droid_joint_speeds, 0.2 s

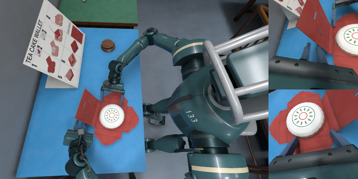R joints 44 51 -59 111 -92 53 -38, 426 -86 17, 11 71 -69, 99 -16 0, 102. L joints 71 40 -78 86 -70 44 -82, 562 53 92, 23 -78 -58, -86 12 -49, 20. Torso joints 324. Base. Camera 346 161 798, -6 -39 -92, -100 -1 7

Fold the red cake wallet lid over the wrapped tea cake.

[0.00, 0.00, 0.00, -0.01, 0.00, 0.00, -0.01, 0.07, 0.03, 0.26, -0.10, 0.57, -0.22, -0.20, 0.35, 0.82, 0.001, 0.000, 0.000, 0.00]
